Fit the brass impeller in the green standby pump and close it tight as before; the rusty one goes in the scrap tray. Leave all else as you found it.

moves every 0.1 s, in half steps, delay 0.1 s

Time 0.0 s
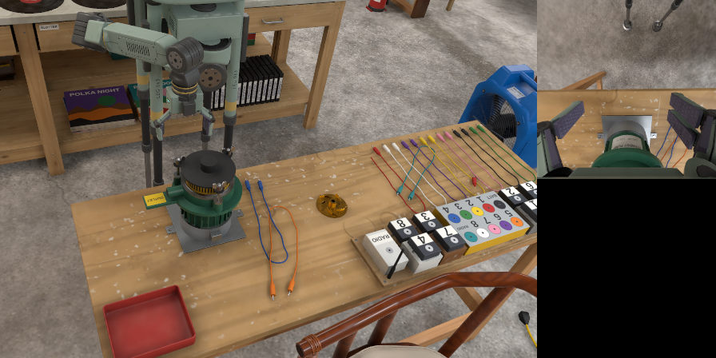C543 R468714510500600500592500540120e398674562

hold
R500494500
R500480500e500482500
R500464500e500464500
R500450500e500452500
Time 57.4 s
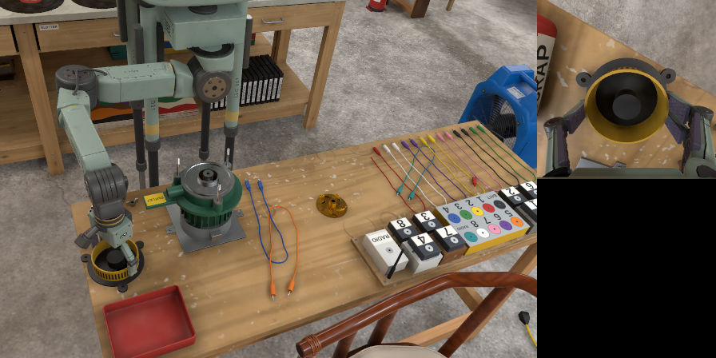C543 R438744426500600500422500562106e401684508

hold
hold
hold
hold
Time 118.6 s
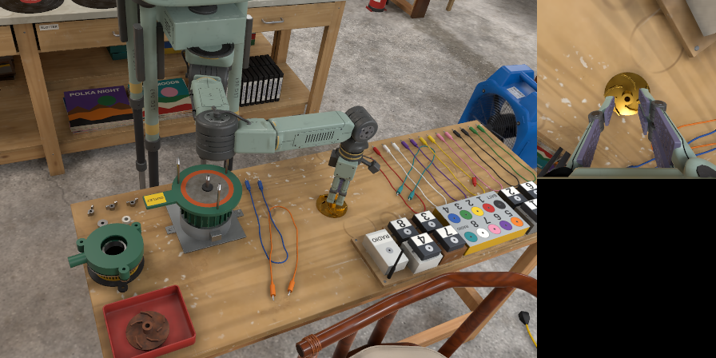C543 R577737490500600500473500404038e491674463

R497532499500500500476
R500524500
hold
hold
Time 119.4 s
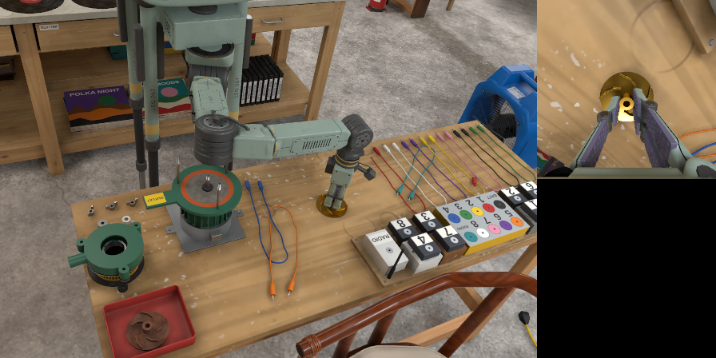C543 R577741490500600501473500404020e491676463

R497416499498500501504
R493394498500500500500
R480378493
R466378489e466454511
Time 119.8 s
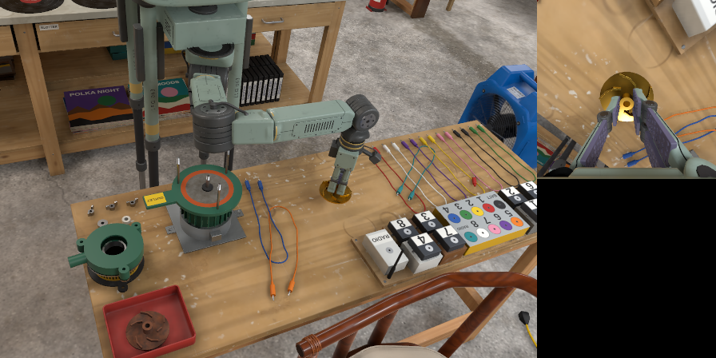C543 R576724490500600500473500404020e490669464

R447386486
R431396481
R412410476
R399424470
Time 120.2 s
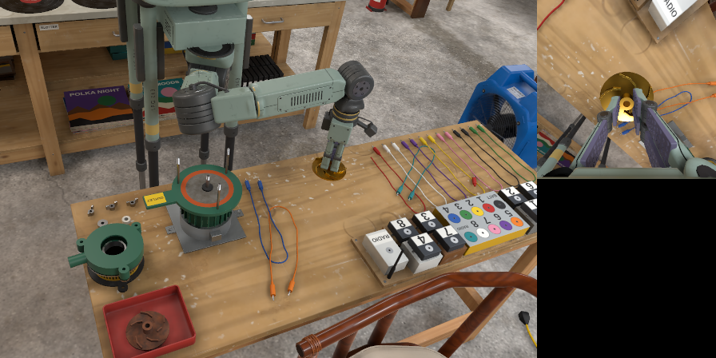C543 R564701487500600500473500404020e480660467

R389444467
R385458467
R378468465e387508528
R378474465e382496545
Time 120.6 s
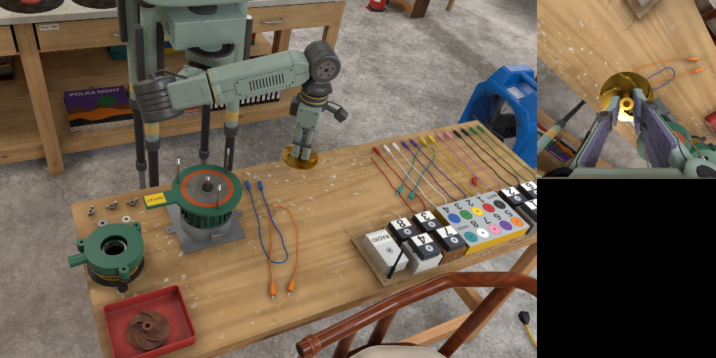C543 R538690479500600500473500404020e453658472

R376476466e383492558
R375474464e385488569
R375474464e394492575
R375476464e402492580
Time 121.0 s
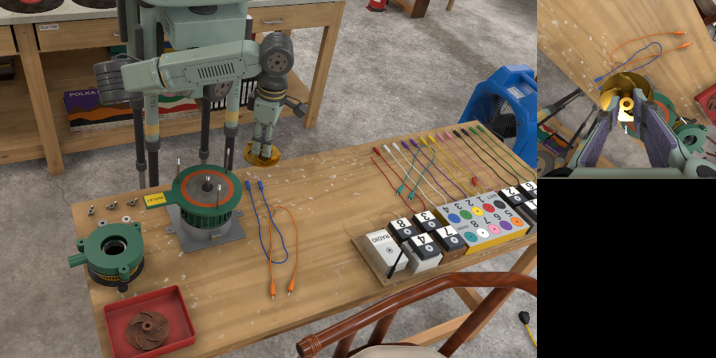C543 R516685473500600500473500404020e435657481

R376482466e412488589
R380492467e423498583
R416524476500500500500e443512558
R456558485e461510543
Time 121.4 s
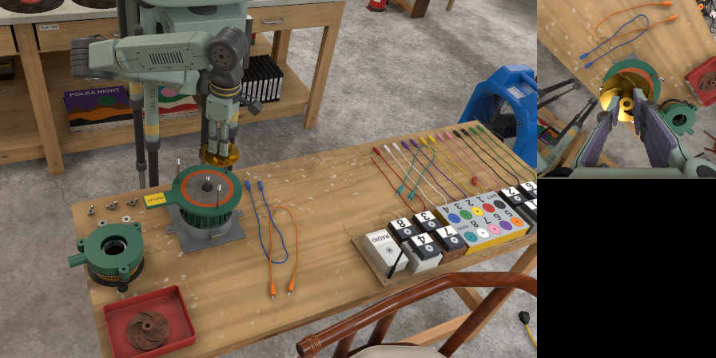C543 R490684466501600500473500404020e414657501

R485574495e476510526
R496566500
R500536500
R500510500
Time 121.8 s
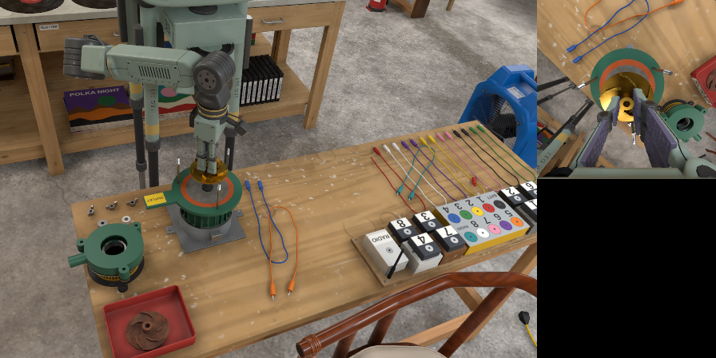C543 R488697465500600500473500404020e410660504

hold
R500498500
R500500500
R499510498
R499524498
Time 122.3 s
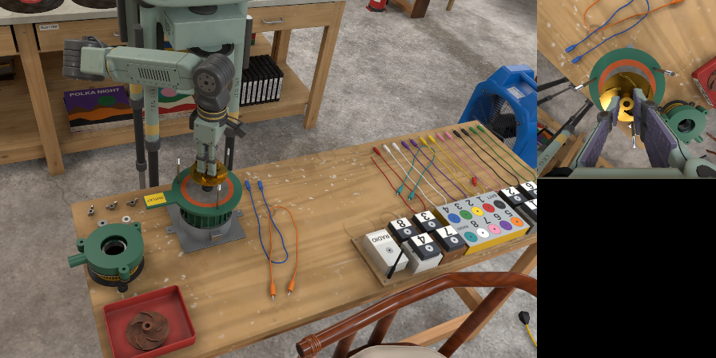C543 R488697465500600500473500404020e410660504

R499538498
R500544500
R501540502
R500530500
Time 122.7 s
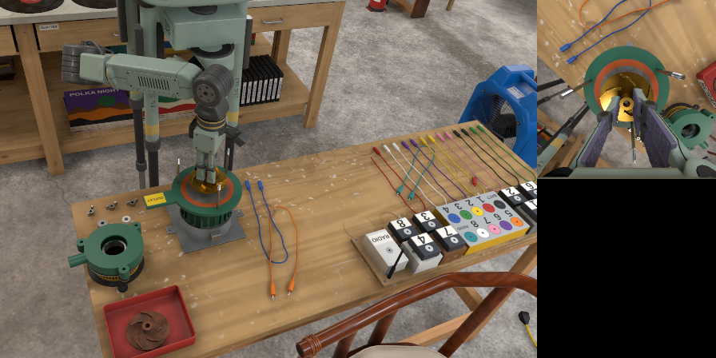C543 R488705465500600500473500404020e409664503

R500516500
hold
hold
hold
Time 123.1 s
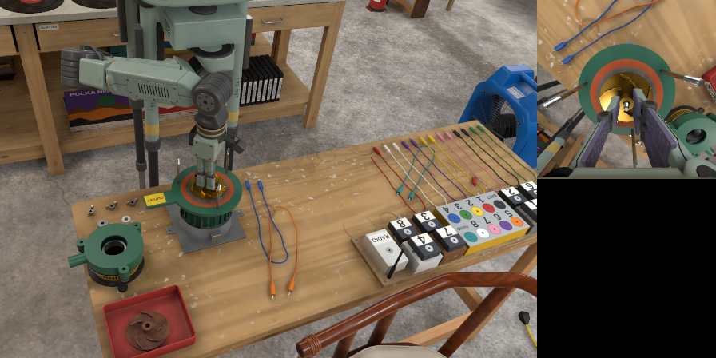C543 R488708465500600500473500404020e408665503

R500500500500500500518
hold
hold
hold
hold
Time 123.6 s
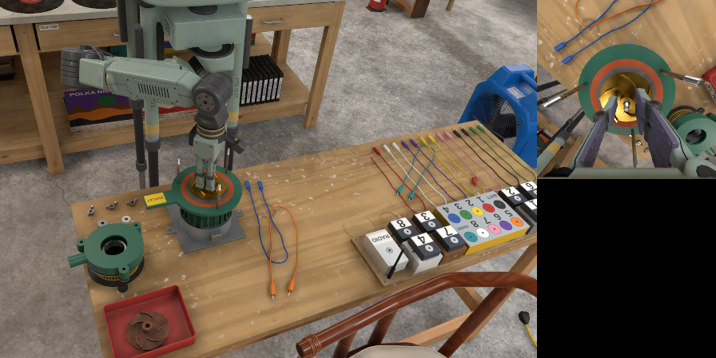C543 R488708465500600500473500404037e408665503

hold
hold
hold
R500470500
R500440500
